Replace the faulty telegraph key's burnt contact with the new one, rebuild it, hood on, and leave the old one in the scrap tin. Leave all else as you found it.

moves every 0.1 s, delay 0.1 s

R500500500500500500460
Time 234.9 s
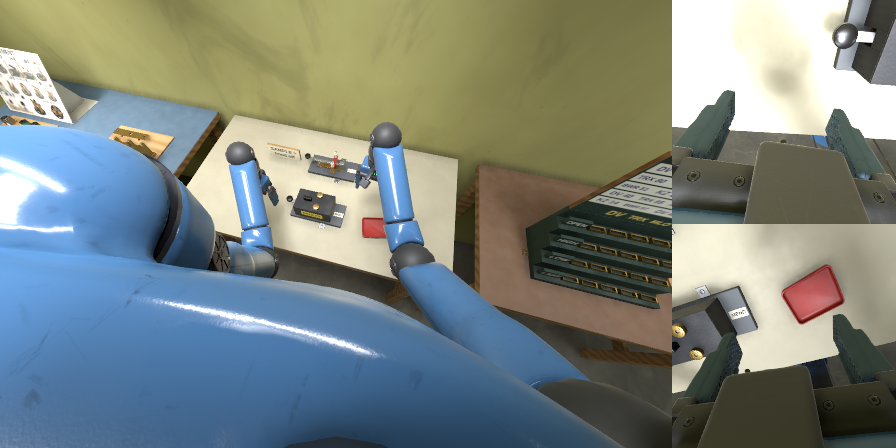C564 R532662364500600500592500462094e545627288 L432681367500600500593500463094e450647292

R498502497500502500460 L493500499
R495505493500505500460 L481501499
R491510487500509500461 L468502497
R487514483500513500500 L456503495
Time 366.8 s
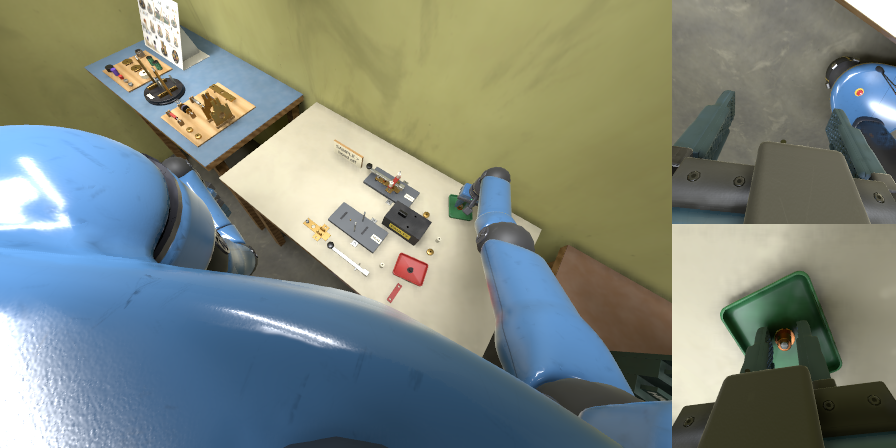C564 R630700369508598516589500455027e590611294 L388685356500600500593500463094e435644294

hold
R500500500500500500473
hold
hold
R500499500
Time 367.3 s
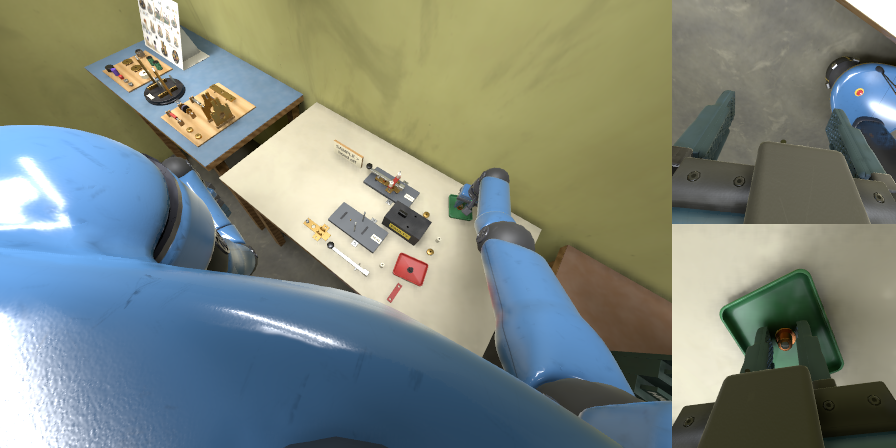C564 R629700369508598516589500455022e590611295 L388685356500600500593500463094e435644294

hold
hold
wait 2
R500498499 L500499500
R500493499e501491501 L500493500e500493500
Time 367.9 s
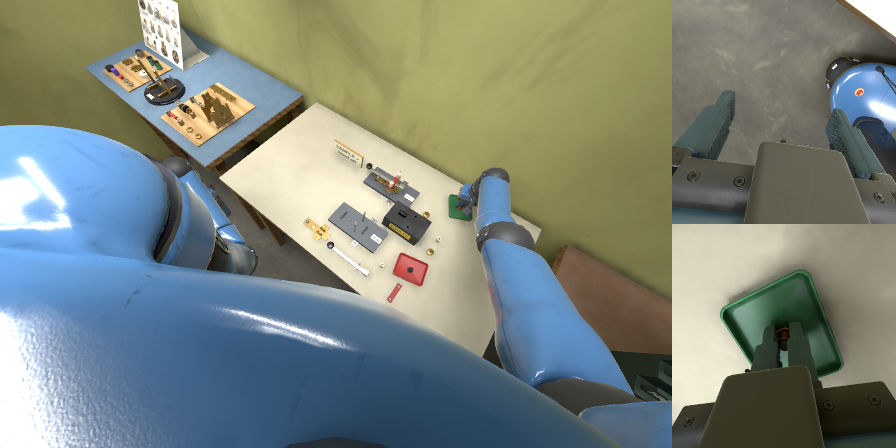C564 R629700369508598516589500455013e590611294 L388685356500600500593500463094e435644294

R500485500e502479503 L500484500e500484500
R500479500e501477502 L500480499e500479500
R500480499e501479500 L500480499e500480500
R500484499e501483500 L500485499e500484500
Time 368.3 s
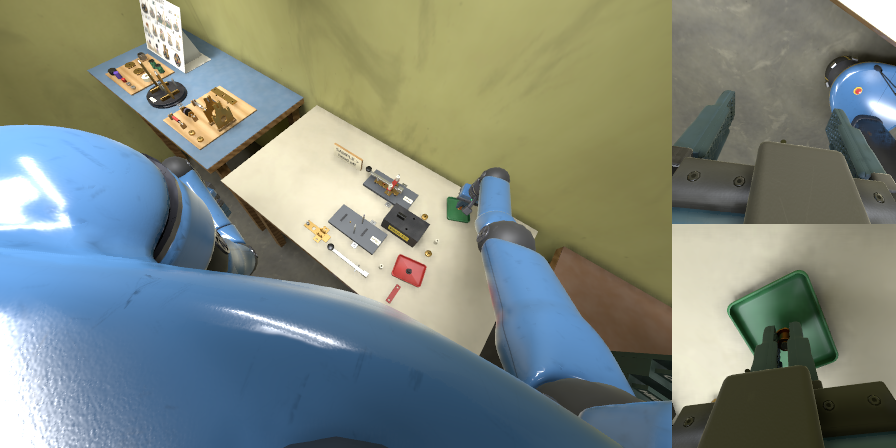C564 R629700369508598516589500455013e590611294 L388685356500600500593500463094e435644294

R500492500 L500493500
R500498500
hold
hold
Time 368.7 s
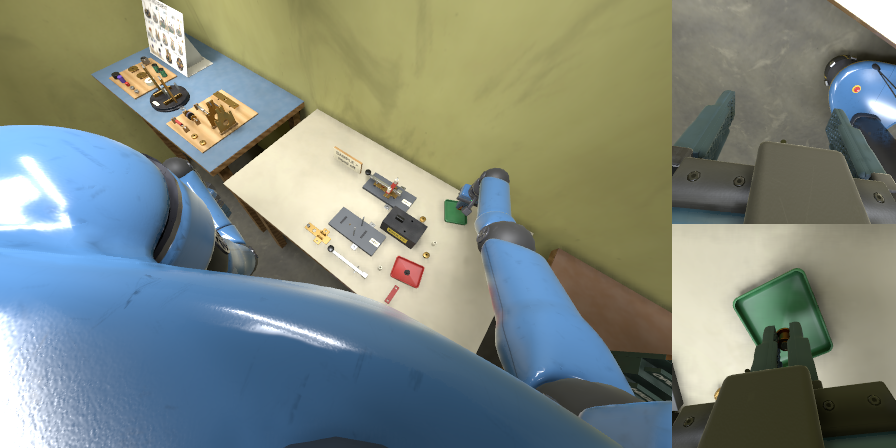C564 R629700369508598516589500455013e590611295 L388685356500600500593500463094e436644294

hold
R500496500
R498493500
R487491498500499501500
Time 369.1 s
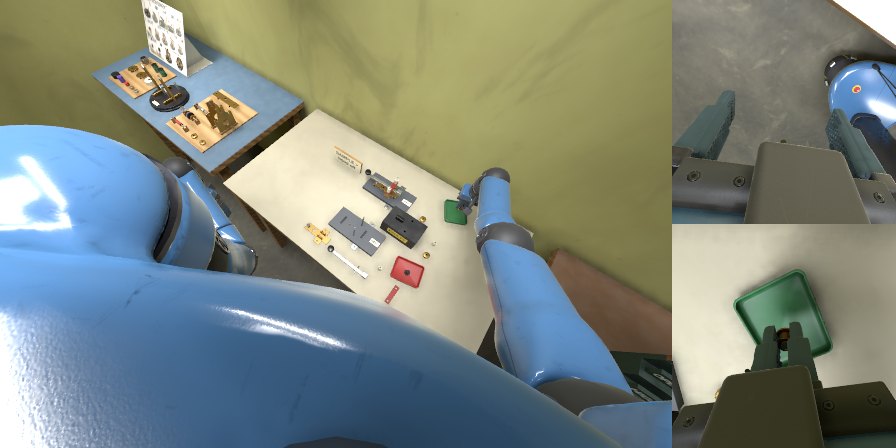C564 R630699369508598516589500455013e590612294 L388685356500600500593500463094e435644294

R476490496
R467489494500499500500
R458487493500498500500
R452488493
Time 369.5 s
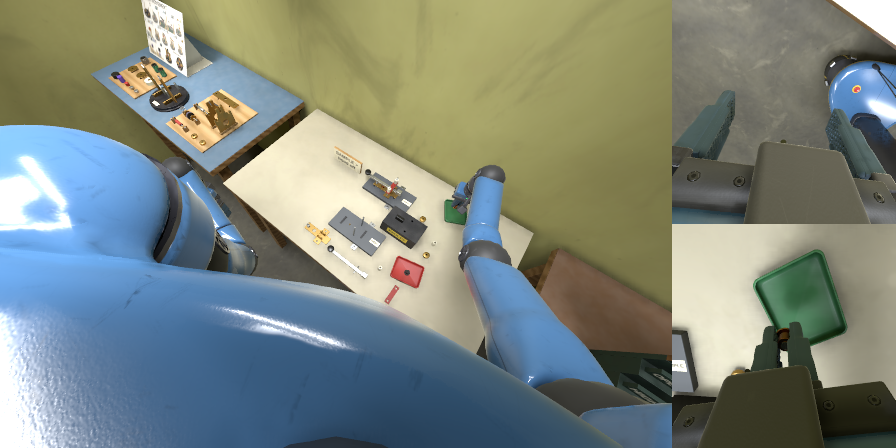C564 R620695367507598516590501456013e582623286 L388685356500600500593500463094e435644294

R450489493500499500500
R450490493499499500500
R451491493499499500500
R451491493500499500500
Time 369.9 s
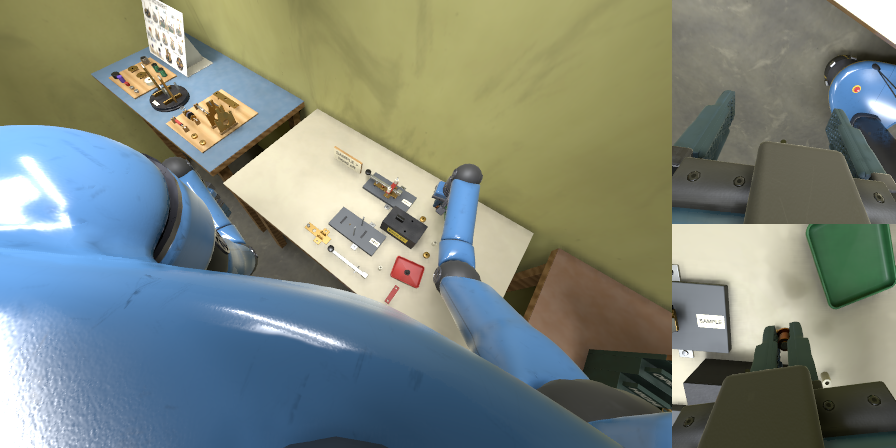C564 R598690365507598516591500458013e571633279 L388685356500600500593500463094e436644294

R451492493500499501500
R451492493500499501500
R450493493500499500500
R450493493500499500500
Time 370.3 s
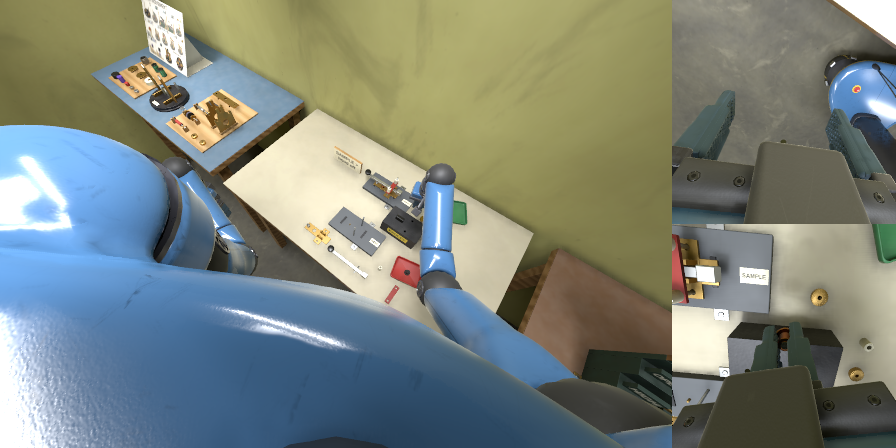C564 R576686361507598516591500459013e561638273 L388685356500600500593500463094e436644294

R451494493
R451495494500499501500
R450497493500498501500
R450498493
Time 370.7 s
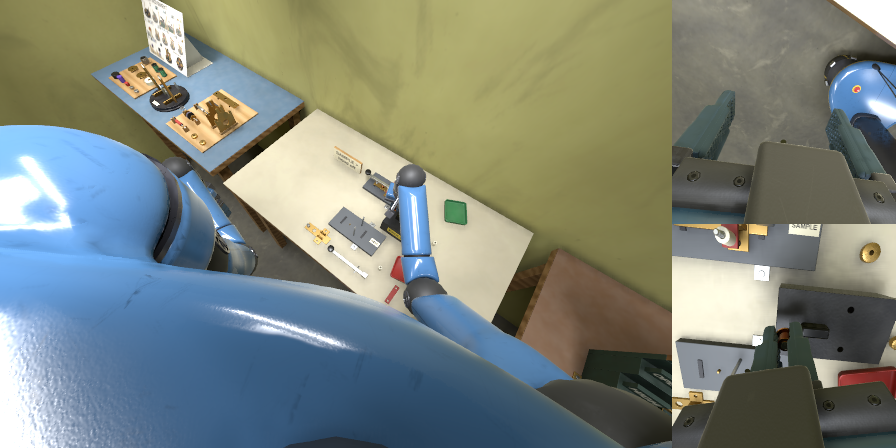C564 R554683358507598517592500460013e553640270 L388685356500600500593500463094e436644294

R450499493500499500500
R450501493
R451505493499498500500
R456512494
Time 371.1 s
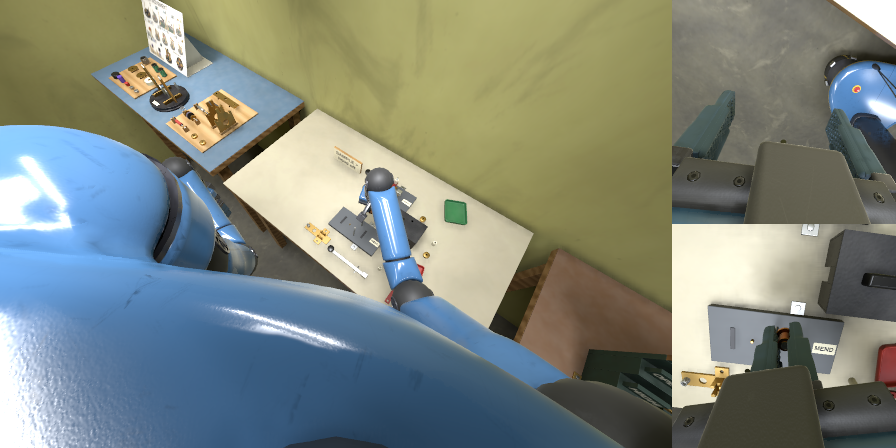C564 R531683355507598517592500462013e546640269 L388685356500600500593500463094e436644294

R465521495500498501500
R478526497
R491526498
R499525499
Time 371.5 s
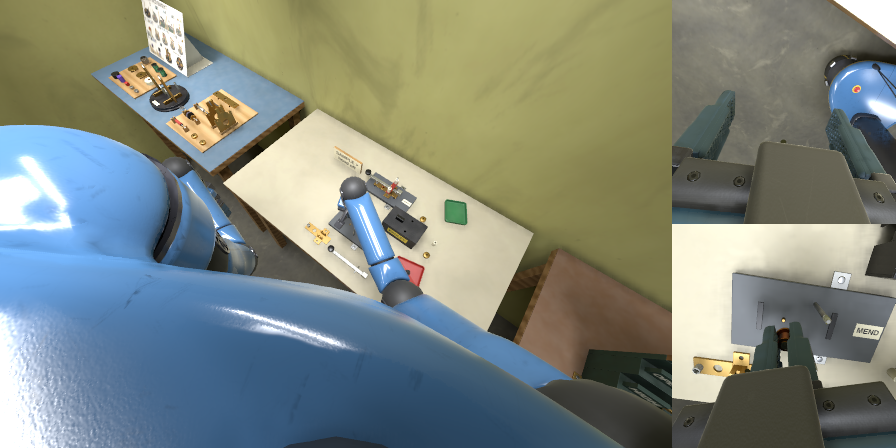C564 R516692353506599516593500464013e540639269 L388685356500600500593500463094e436644294

R501524500
R500520500
R500514500
R500508500
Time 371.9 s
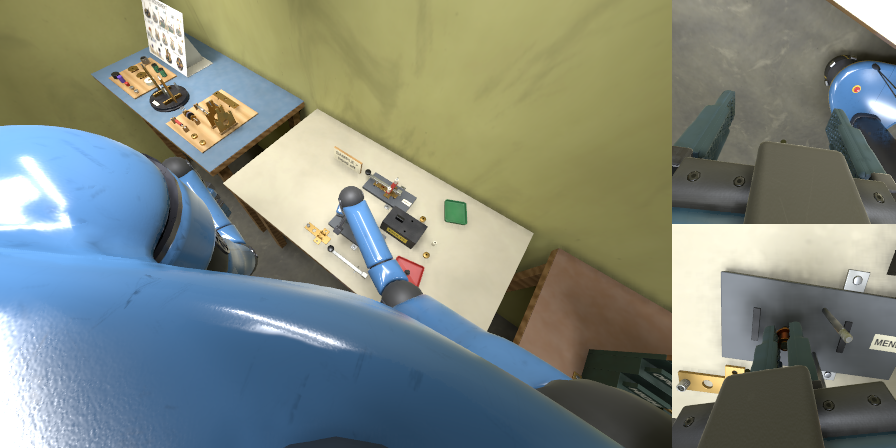C564 R515702353506599516593500464013e540639269 L388685356500600500593500463094e435644294

hold
hold
hold
hold
R500505500500499500500
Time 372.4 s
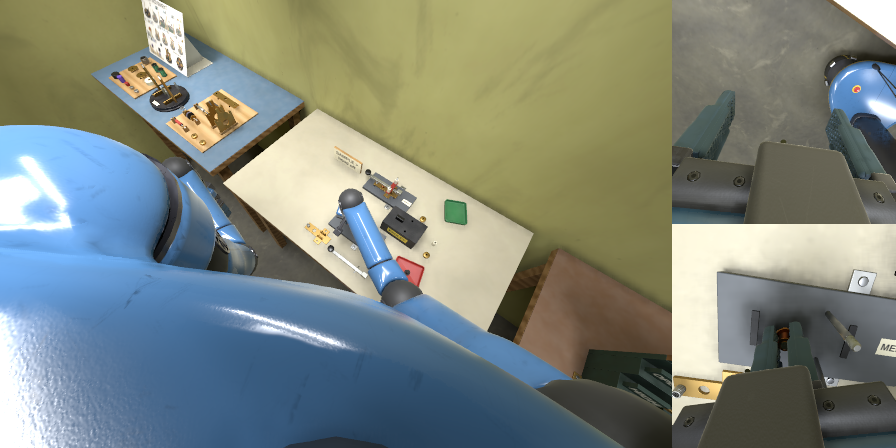C564 R515704353506598516593501464013e540639269 L388685356500600500593500463094e436644294

R500509499
hold
R500502499
hold
